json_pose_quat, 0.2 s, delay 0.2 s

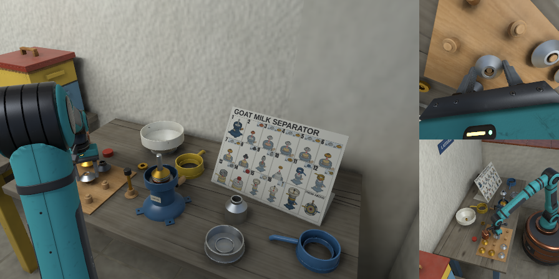R 552 471 32, 0 0 -100, -71 71 0, 57. Camera -103 -332 724, 79 35 -50, 41 -91 0
{"arm": {"position": [0.552, 0.471, 0.032], "rotation": [0.001, 0.383, -0.924, 0.001], "gripper": 0.057}}

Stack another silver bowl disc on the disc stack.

{"arm": {"position": [0.553, 0.428, 0.089], "gripper": 0.047}}
